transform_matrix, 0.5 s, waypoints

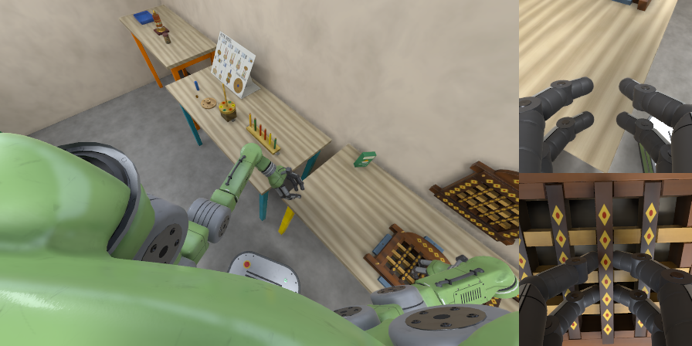R 317 -544 33, 3 -4 -100, -50 -86 2, 6, tips 18 -10 146, 18 11 146, -18 12 146, -18 -10 146. L 450 -13 105, -7 -82 -57, -100 9 0, 23, tips 18 20 147, 18 -19 146, -18 -19 146, -18 19 147. Base. Camera 94 23 836, 46 17 -87, 35 -94 0
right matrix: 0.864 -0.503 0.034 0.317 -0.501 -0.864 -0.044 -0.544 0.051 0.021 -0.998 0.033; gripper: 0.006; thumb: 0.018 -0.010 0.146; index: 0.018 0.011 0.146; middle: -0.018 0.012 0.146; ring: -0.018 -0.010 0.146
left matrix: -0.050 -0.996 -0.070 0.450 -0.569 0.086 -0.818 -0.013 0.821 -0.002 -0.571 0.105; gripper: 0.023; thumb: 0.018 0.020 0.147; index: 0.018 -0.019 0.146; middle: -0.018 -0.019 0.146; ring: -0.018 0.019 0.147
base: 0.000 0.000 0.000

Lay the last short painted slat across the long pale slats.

right matrix: 0.864 -0.502 0.034 0.317 -0.501 -0.865 -0.043 -0.542 0.051 0.020 -0.998 0.012; gripper: 0.000; thumb: 0.018 0.019 0.128; index: 0.018 -0.030 0.118; middle: -0.018 -0.029 0.118; ring: -0.018 0.029 0.118
left matrix: -0.050 -0.996 -0.070 0.449 -0.569 0.086 -0.818 -0.013 0.821 -0.001 -0.572 0.105; thumb: 0.018 0.019 0.147; index: 0.018 -0.018 0.146; middle: -0.018 -0.018 0.146
